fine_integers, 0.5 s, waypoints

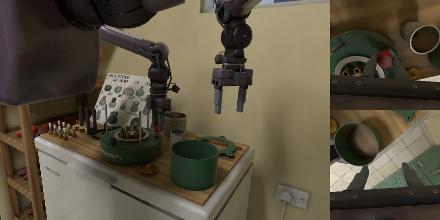R 456 -326 242, 0 1 -100, 74 -68 0, 69. L 518 -48 119, -1 0 -100, -49 -87 0, 32. Base. Camera -220 -451 407, 86 44 -25, 46 -89 2
45599,-32643,24232,-28710,-12622,-14,6920,51775,-4809,11856,30375,-7937,-80,3151,0,0,0

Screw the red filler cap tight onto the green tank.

45596,-32515,24259,-28715,-12633,-2,6920,51763,-4642,11082,30425,-7845,9,2044,-12,12,-2
